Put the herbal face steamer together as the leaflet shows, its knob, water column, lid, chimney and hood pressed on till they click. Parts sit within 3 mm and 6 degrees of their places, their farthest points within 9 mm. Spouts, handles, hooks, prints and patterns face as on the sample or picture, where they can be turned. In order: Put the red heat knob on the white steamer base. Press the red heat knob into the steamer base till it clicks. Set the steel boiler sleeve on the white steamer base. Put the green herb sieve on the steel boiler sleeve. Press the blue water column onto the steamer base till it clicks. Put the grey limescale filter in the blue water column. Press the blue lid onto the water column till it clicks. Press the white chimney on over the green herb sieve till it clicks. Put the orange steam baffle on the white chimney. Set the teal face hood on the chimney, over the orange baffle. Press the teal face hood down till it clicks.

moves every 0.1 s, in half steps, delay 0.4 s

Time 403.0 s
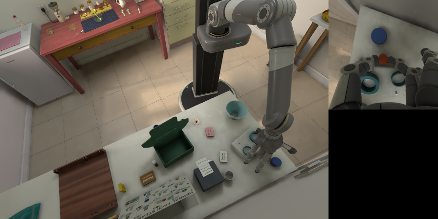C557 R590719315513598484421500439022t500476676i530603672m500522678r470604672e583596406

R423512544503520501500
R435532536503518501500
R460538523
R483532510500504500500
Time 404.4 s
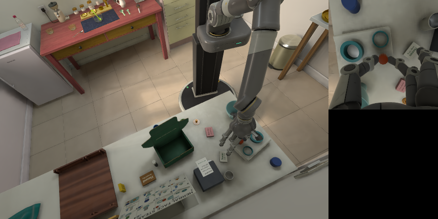C557 R563715330509598481409501459022t500476676i530596676m500522678r470595676e573579413

R498510501
R498510501
R500508500
R500508500
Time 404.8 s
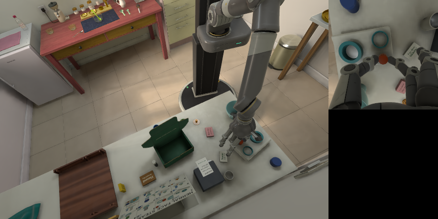C557 R563717330509598481409501459022t500476676i530596676m500522678r470595676e573581412

R500508500
R500506500
hold
hold
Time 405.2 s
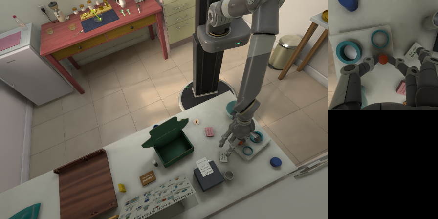C557 R563719330509598481409501459022t500476676i530596676m500522678r470595676e573581411

R500502500t500504499m500493498
R501500502t500500501m500499500
Rt500498500m500501500
Rt500497500m500503500
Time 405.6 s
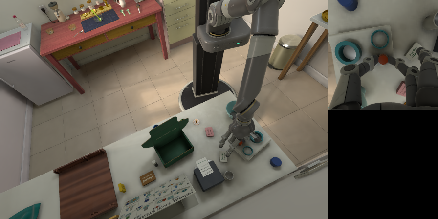C557 R563720330509598481409500459022t500476676i530595676m500522677r470595676e573582410

Rt500496500m500504500
Rt500497500i500502499r500502499
Ri500508496r500509496
R499494498t500498500i500515492r500516492
R499478498i500517490m500501500r500518490
R495468498i500516490r500517489
